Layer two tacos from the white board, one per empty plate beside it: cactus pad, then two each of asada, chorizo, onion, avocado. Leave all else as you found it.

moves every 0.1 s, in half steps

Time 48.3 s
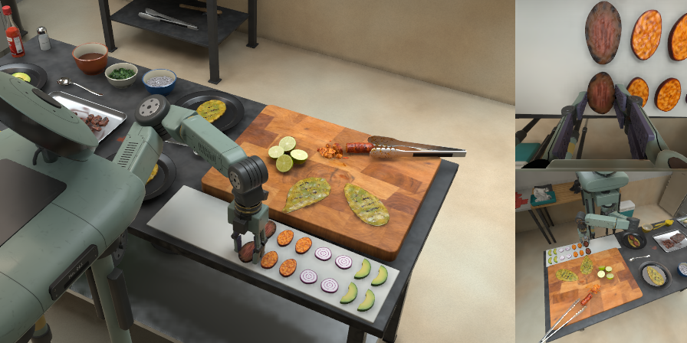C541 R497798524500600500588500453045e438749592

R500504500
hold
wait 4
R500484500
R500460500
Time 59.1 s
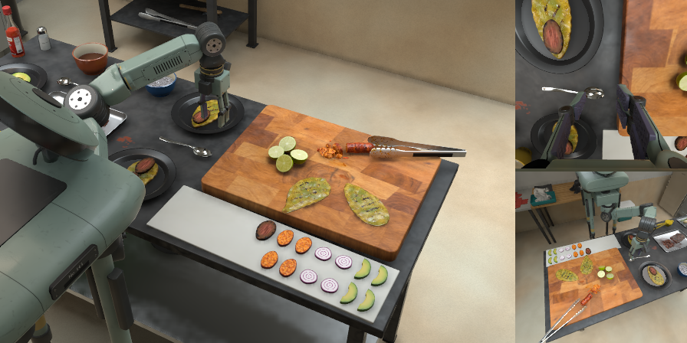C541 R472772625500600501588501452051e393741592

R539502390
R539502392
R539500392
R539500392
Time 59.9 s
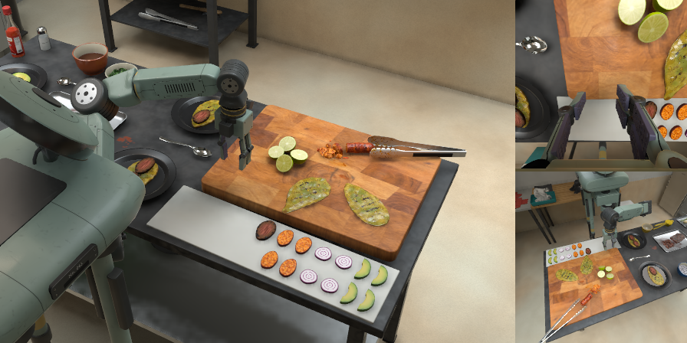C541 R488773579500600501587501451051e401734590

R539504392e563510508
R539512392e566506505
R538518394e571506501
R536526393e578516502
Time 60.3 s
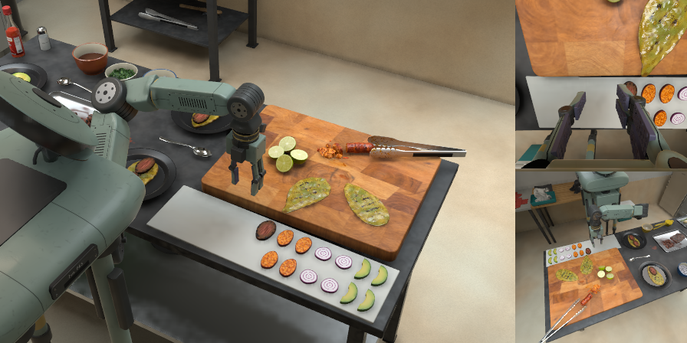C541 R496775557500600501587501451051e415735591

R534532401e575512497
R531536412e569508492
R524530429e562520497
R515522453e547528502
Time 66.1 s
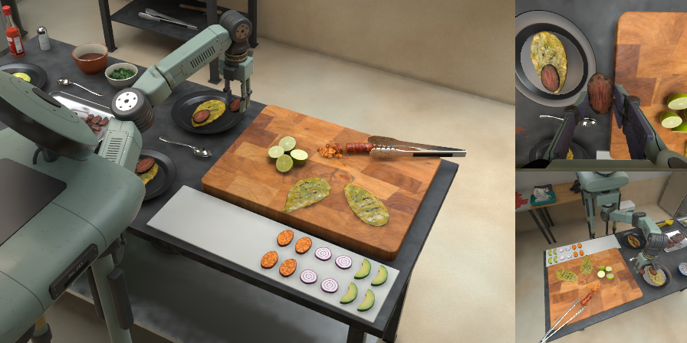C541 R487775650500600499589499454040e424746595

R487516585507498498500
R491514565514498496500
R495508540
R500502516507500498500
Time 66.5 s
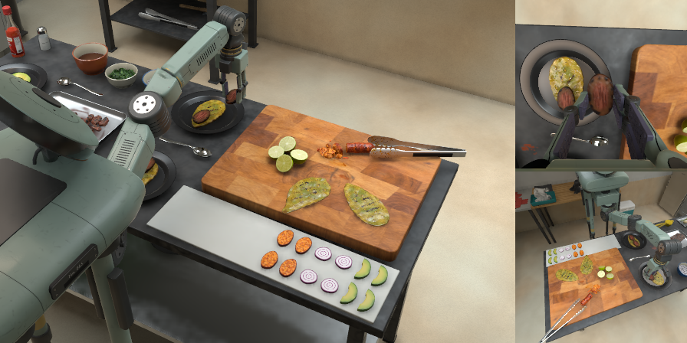C541 R484778664502600503590500456040e433747593

hold
hold
hold
hold
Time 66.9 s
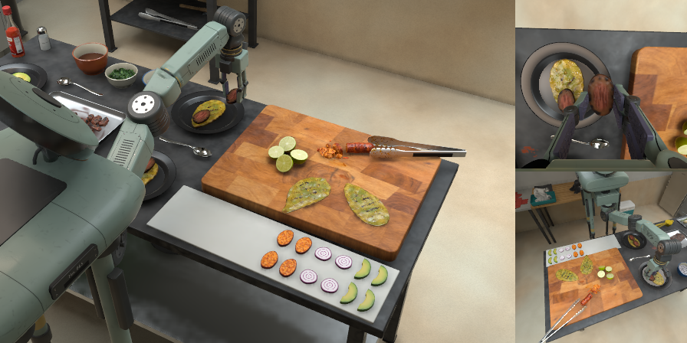C541 R484778665503600505589500455040e432747593

R488506511
R477516522503500500500
R464526535
R455532543504500498500
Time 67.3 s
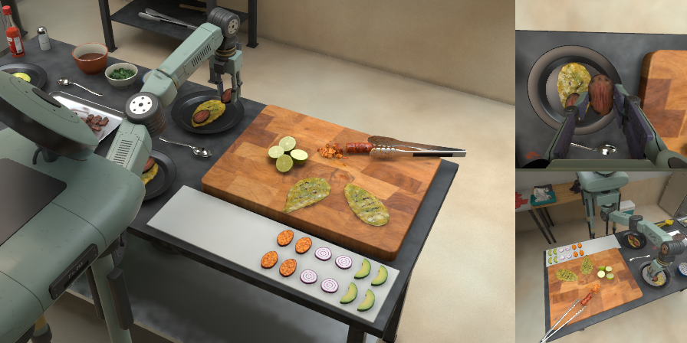C541 R479781670503600506589500455040e430748594

R447540549506500499500
R444544550506500499500
R457550540
R473552527
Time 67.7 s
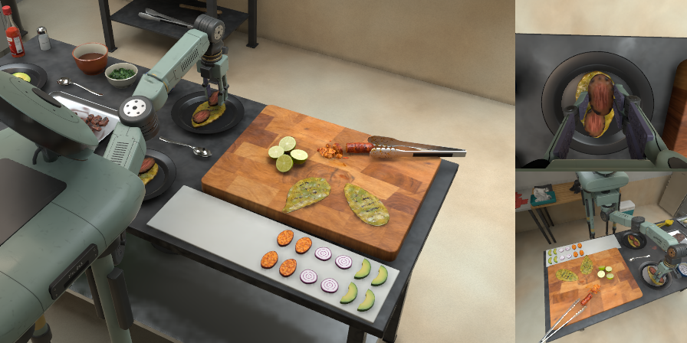C541 R470790678503600509589501455040e425753597

R486544514
R493532505499500502500
R497516500
R501506498
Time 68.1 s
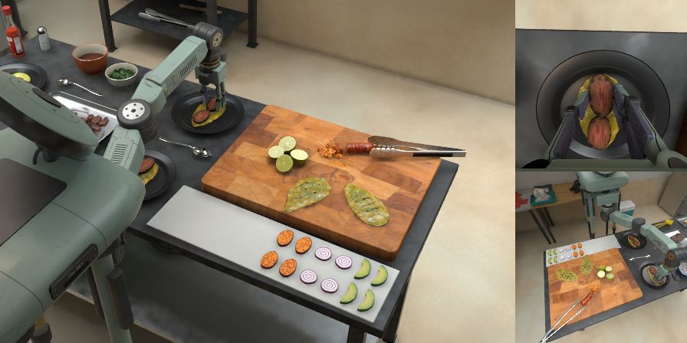C541 R468797680503600508589501455040e423756598

hold
hold
R502502501500500500510
hold
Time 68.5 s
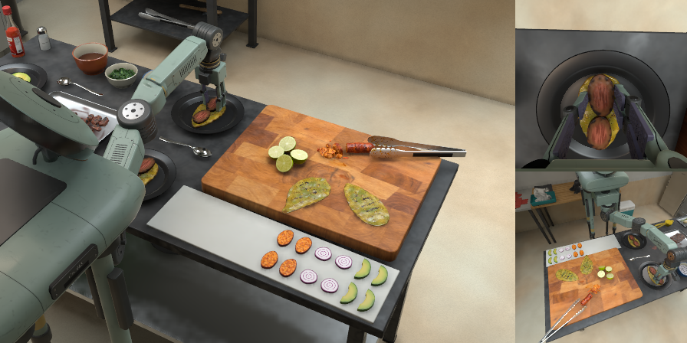C541 R468797680503600508589501455044e423756598

hold
hold
R500496500
R500480500503500500500
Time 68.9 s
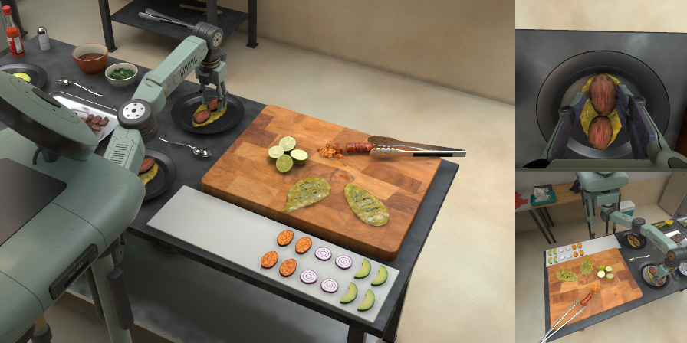C541 R468796680503600508589501455050e424756598

R501456498504500498500
R502426491505500497500
R505410478
R509416451493500502500
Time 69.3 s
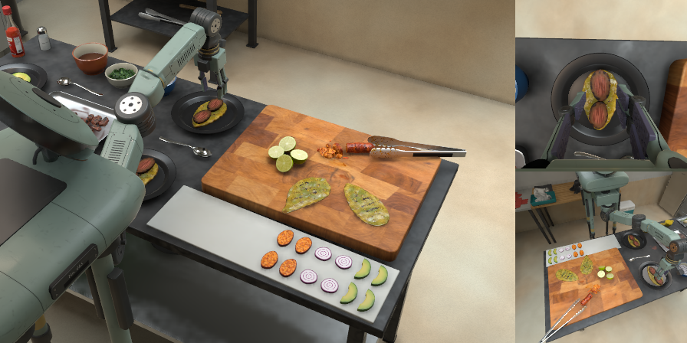C541 R468783678504599511589501455050e423750596

R518430421484500507500
R523456405484500507500
R521478401486500504500
R521494393
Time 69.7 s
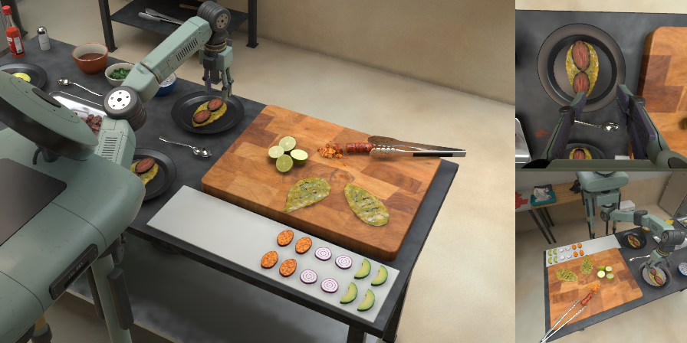C541 R473773660500600502589500455050e417744595

R523498390e431506505
R524500388497498500500
R525502384
R525502384
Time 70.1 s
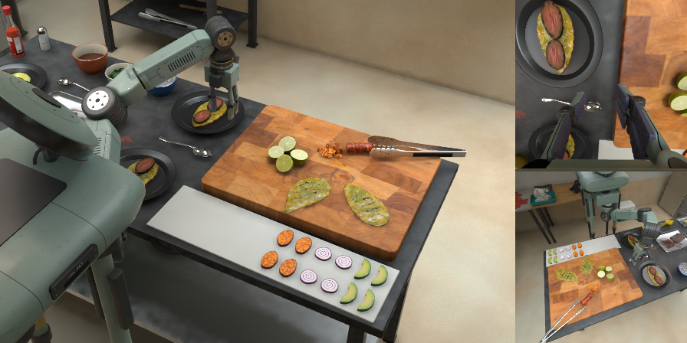C541 R478772637500600502590501455050e404745595

R526502387
R526500389
R526500387
R527500385
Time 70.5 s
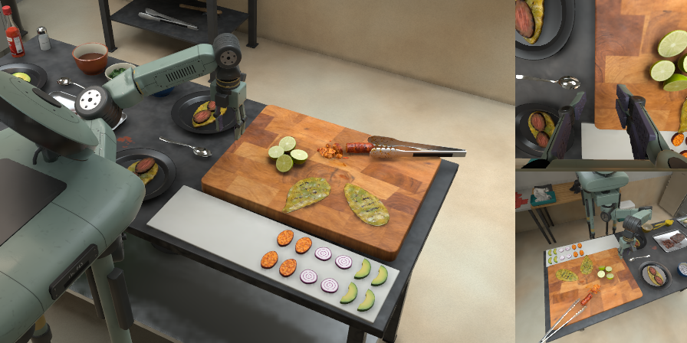C541 R484772610500600501590501455050e400743594

R527502385
R527502385
R526500387
R527500385
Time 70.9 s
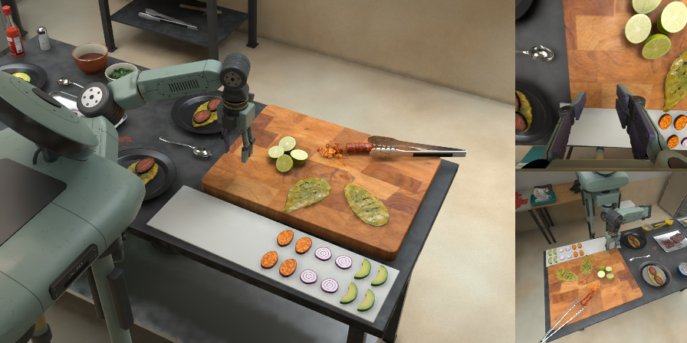C541 R489772586500600501590500456050e403740593

R526500387e535486495
R526502387
R527502385
R527500385
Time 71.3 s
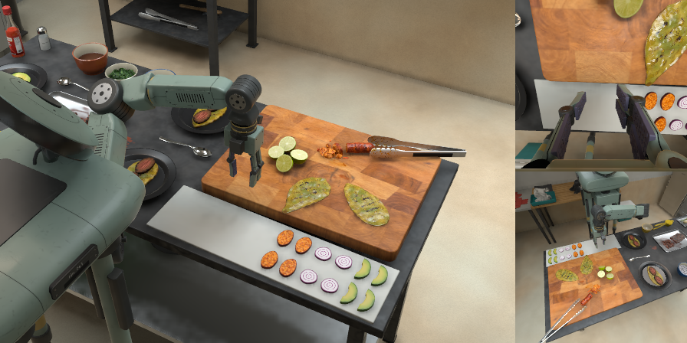C541 R494773566500600501590500456050e411735591

R526500387e566496495
R526504387e576506495
R526508389e580506491
R526514387e587510486
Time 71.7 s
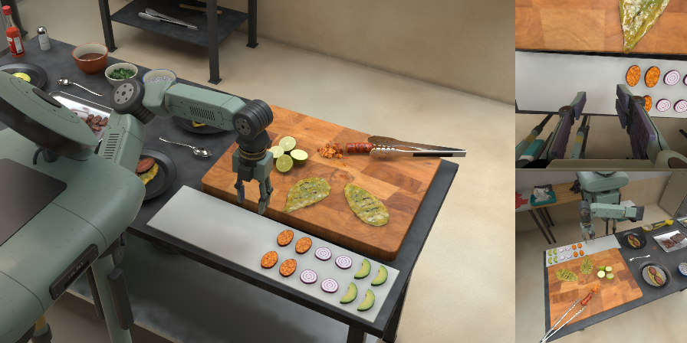C541 R500774539500600501590500456050e425734589

R526520389e586506480
R525530394e593518478
R524534398e588518474
R518534414e568510473
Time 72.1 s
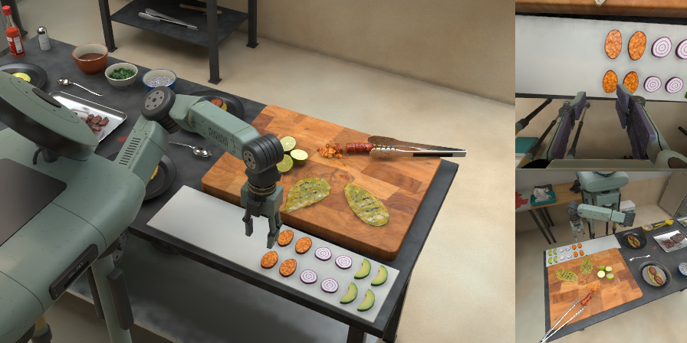C541 R505780517500600501590501455050e445737584

R515526437e546500476
R509516464
hold
R500502500
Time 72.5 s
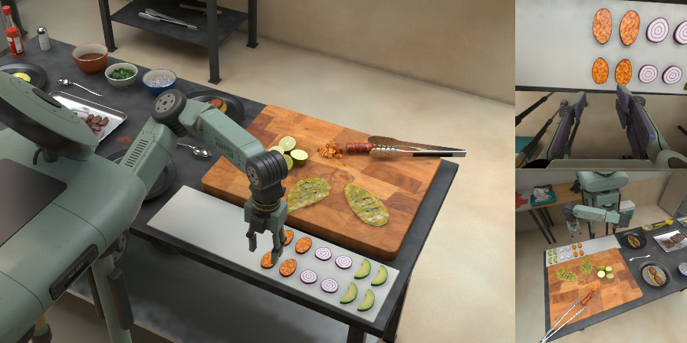C541 R507783511500600500590500456050e451737580

hold
R500500500500500500492
R498510499
R494524498500502500500
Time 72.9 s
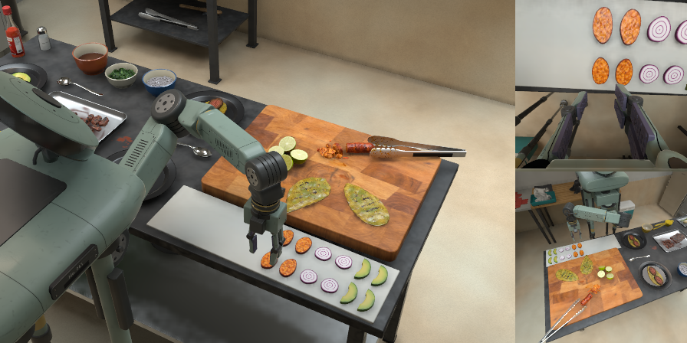C541 R506784510500600500590500455042e451737580

R490540500500504500500
R492548501500506500500
R496552505500508500500
R505550512500508500500
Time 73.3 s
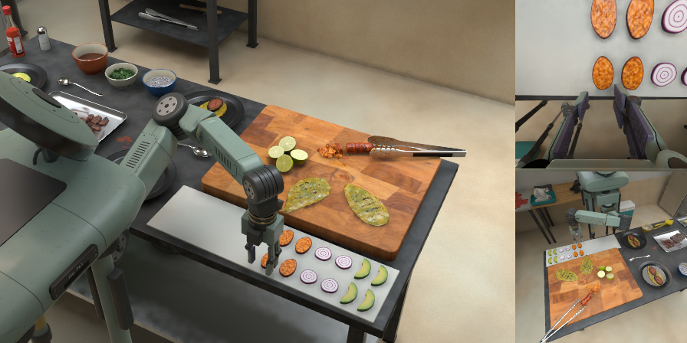C541 R505794511500600500587500451042e451741583

R514534524500506500500
R519514534498504499500
R519502531498504499500
R515500525
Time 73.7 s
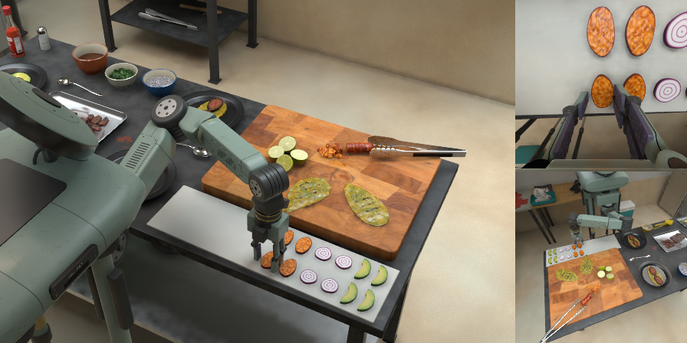C541 R508798517500600500586500449042e450744585

R508504512
R503506505
Re504508501
hold
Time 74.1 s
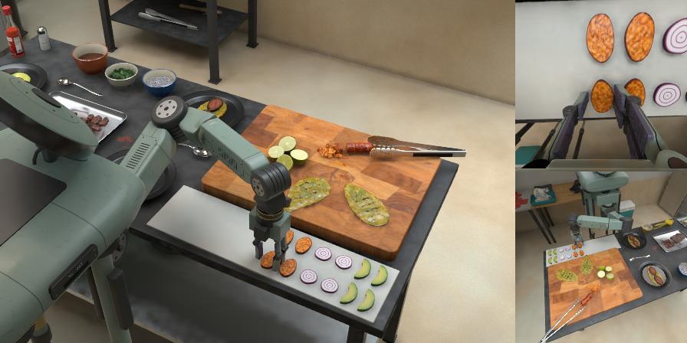C541 R509798518500600500586500448042e450746586

hold
R500502500500500500491
hold
hold
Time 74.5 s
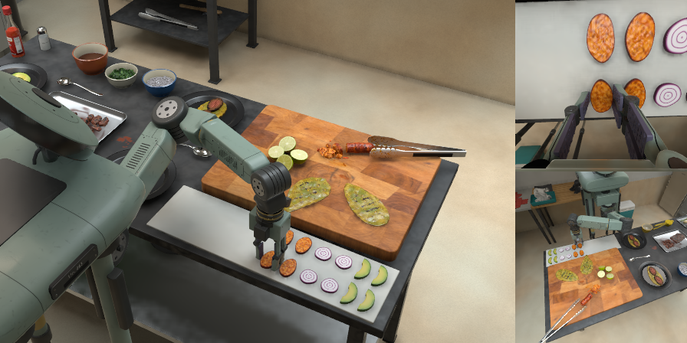C541 R509798518500600500586500448038e450746586

hold
R500502500500500500497
hold
hold
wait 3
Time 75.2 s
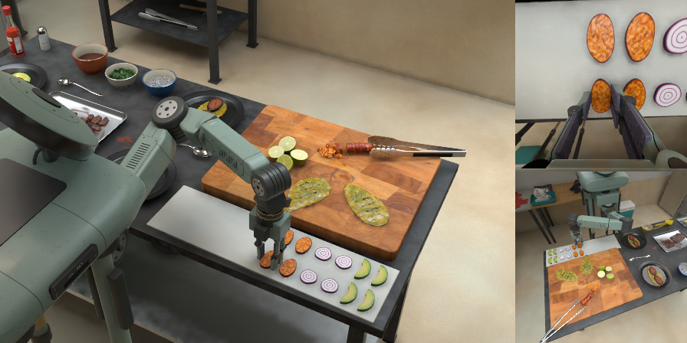C541 R509798518500600500586500448032e450746586

R500484500
R499462502
R492434506
R480420518
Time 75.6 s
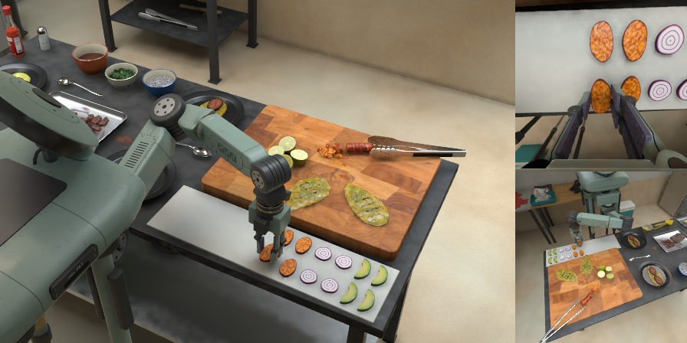C541 R509791519500600500586500448031e448742585

R458428535
R437442555e429494527
R423466566500498500500e414512536
R419484571e407524538
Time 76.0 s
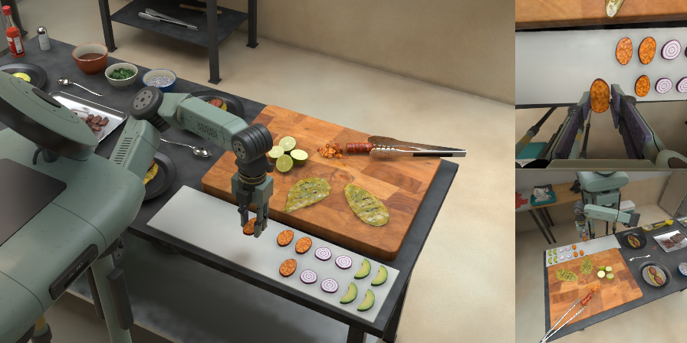C541 R499779527501600500586499448031e434741590

R416496571e401532535
R415500572500498503500e386516523
R416502571e377506511
R415500572e369500499
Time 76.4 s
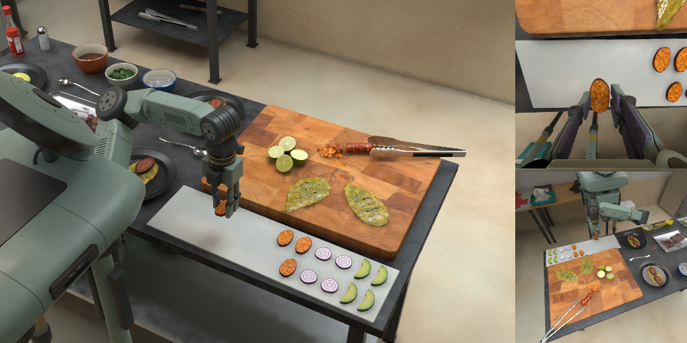C541 R482777542501600500587499450031e410745595

R416502571e368500488
R416502571502498501500e364496474
R415500572e365496462
R416500571e375498454
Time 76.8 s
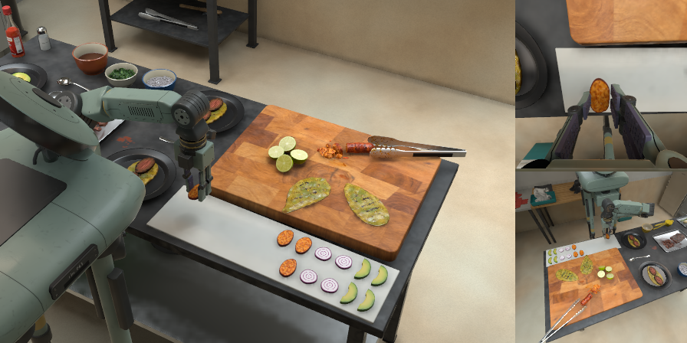C541 R464778557501600500587499450031e382745591

R418500572500498503500e384498446
R416500571e391496437
R417500569e401498435
R421500568500498500500e415492430
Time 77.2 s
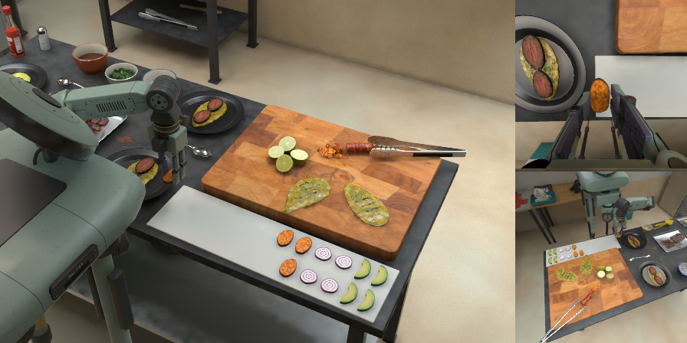C541 R444778573500600500587500451031e359745578

R437500555e439494445
R454500540e460494460
R477500522e482494478
R491500508e495494491
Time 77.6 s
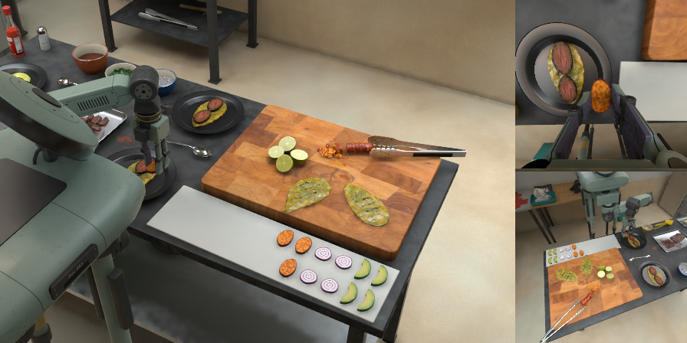C541 R434778582501600499588499452031e349744569

Re501498498
R500500500502500501500
R499502502
R489506504
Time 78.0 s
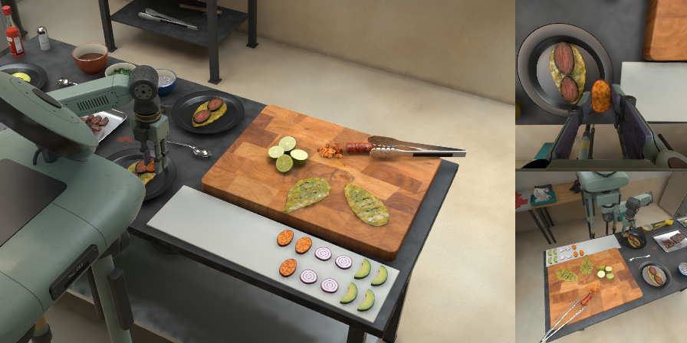C541 R434778583500600500588500452031e349744569

R474514507
R456522513e462506461
R444528518e453506446
R435534519e452512442
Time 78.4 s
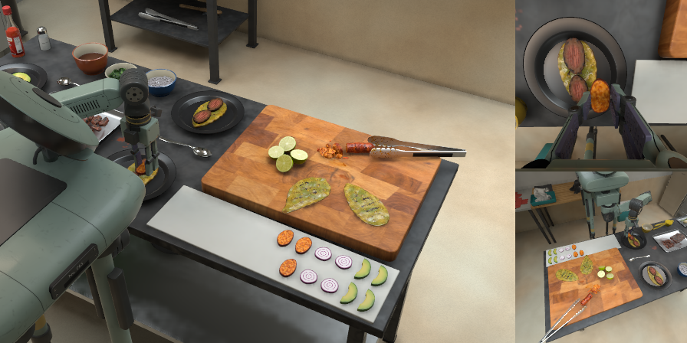C541 R425782585500600500588500452031e342746562

R435542519e456514440
R448546517e462516451
R463546511
R483538504
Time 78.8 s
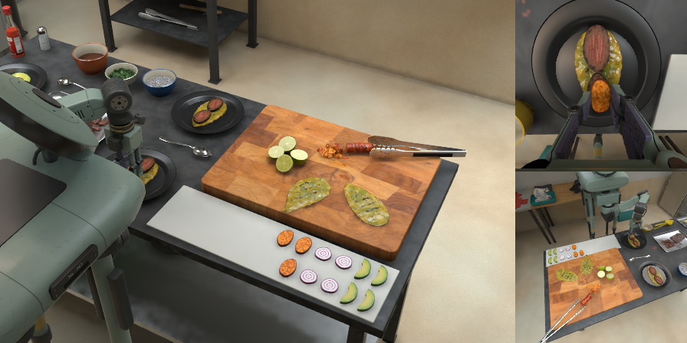C541 R415790588500600500588500452031e334751553

R494528501
R500516500
hold
hold
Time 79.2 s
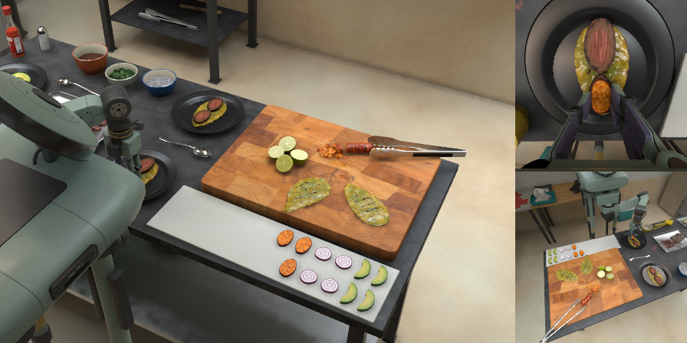C541 R414795589500600500588500452031e333753552

hold
R500500500500500500511
hold
hold
hold
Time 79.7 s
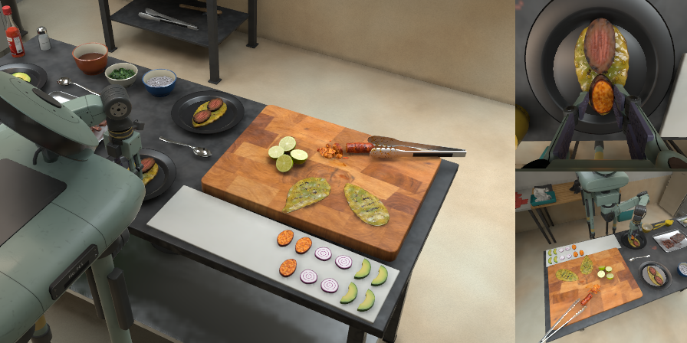C541 R414795589500600500588500452043e333753552

hold
hold
R500490500
R500472500
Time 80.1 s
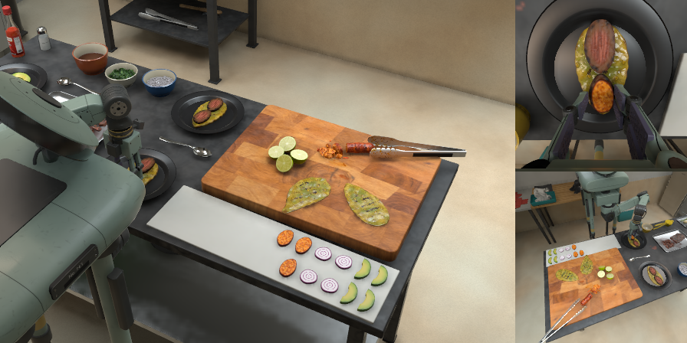C541 R414794589500600500588500452043e333752552

R514452493
R538440479
R563448464
R582466453
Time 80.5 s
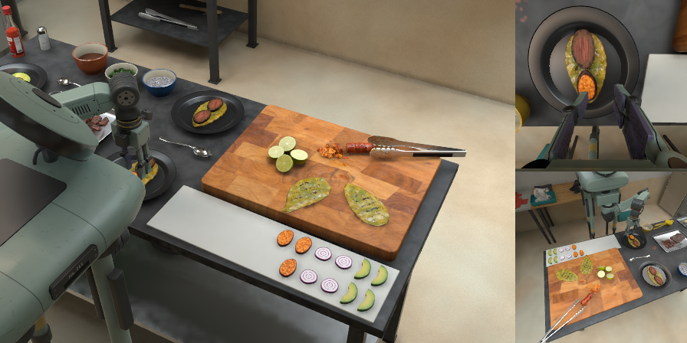C541 R423783583500600500588500452043e338744555

R593486447e558462555
R597496445e568476569
R597502445e575476566
R598502443e587488577
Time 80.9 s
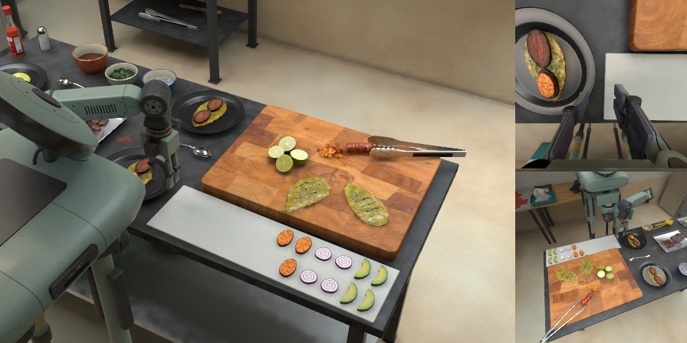C541 R443782572499600500588501452043e352736568

R595502444e600508587
R597502445e614512585
R596504446e616506569
R597502445e625506559
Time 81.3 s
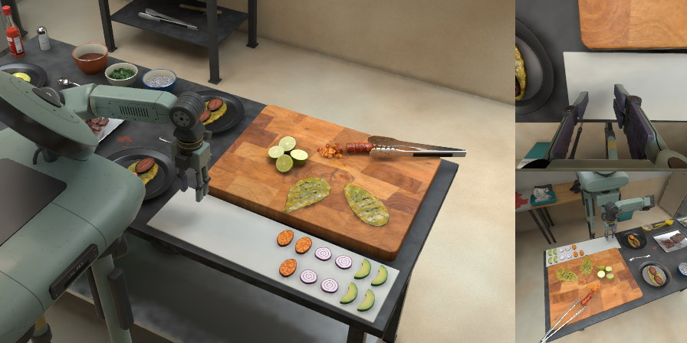C541 R461782562499600500588501452043e375737584

R598502443e629498544
R597502445e630504534
R597502445e635514528
R597502445e634516517
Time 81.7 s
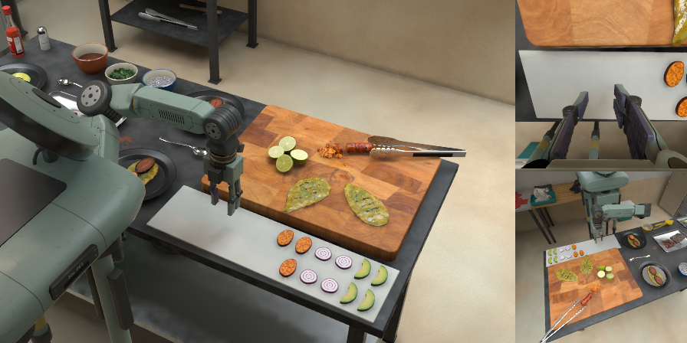C541 R481782550499600500588501452043e404737592

R597502445e623498498
R596502446e618502488
R596502446e619514484
R597502448e611510475
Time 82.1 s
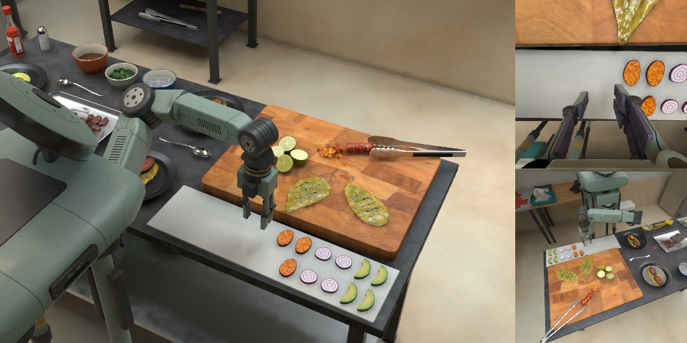C541 R504783537499600500588501452043e430738590

R584502455e588496469
R566502464e565494471
R542502477
R520500491
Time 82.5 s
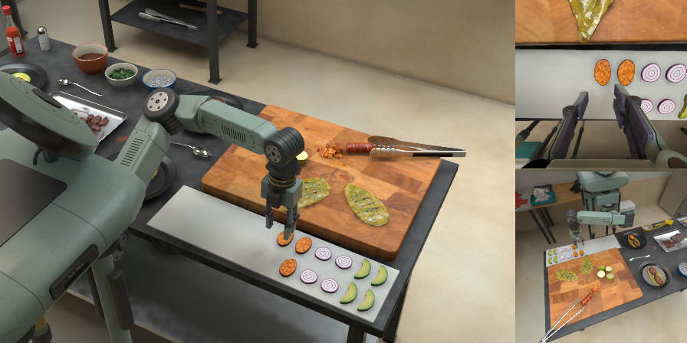C541 R516783530499600500588501452043e446738584

hold
hold
hold
R497518500
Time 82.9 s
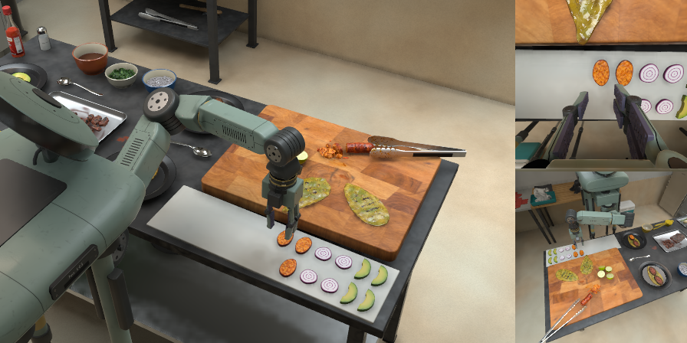C541 R516783530500600500588500452043e446738584

R495538496
R494558495500498500500
R496564499
R506552518500498500500
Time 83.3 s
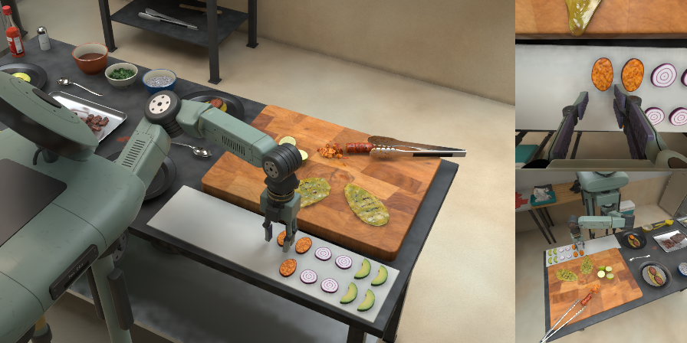C541 R515794529500600500588500453043e446741586

R518532535
R519514536
R516504528
R510502516
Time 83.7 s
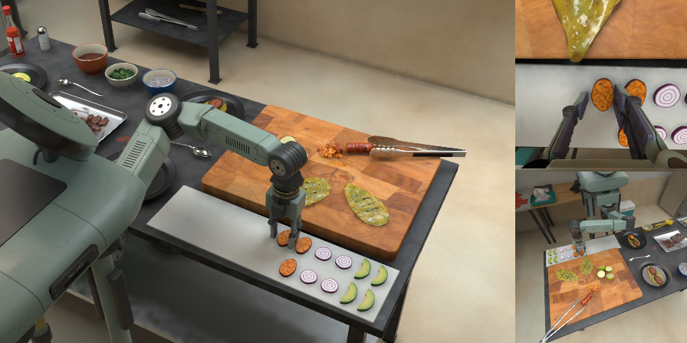C541 R519798536500600500588500453043e445744587

R503506505
hold
hold
R500504500500500500490
hold
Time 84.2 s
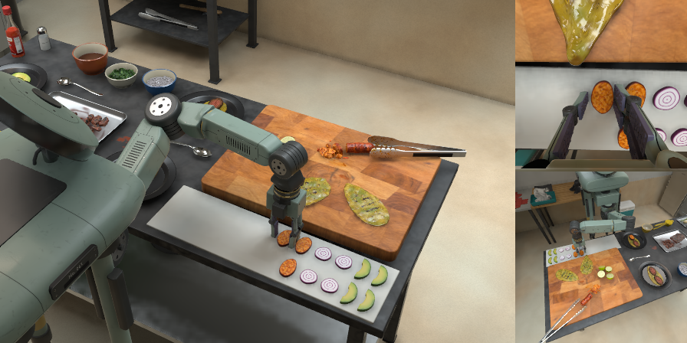C541 R519798537500600500588500453043e445744587

hold
R500504500500500500493
R500504500500500500497
hold
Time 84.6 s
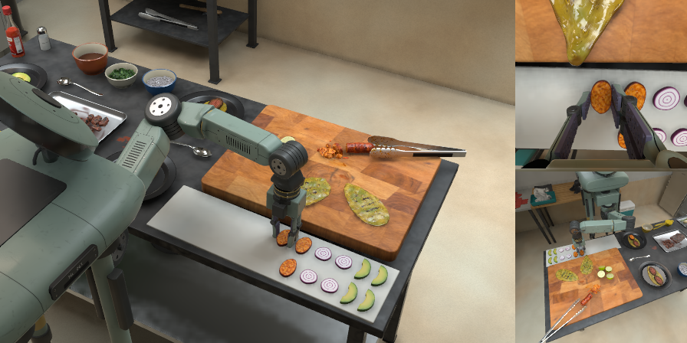C541 R519798537500600500588500453033e445744587

hold
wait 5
R498486499
R497464500
R491434505e491478495
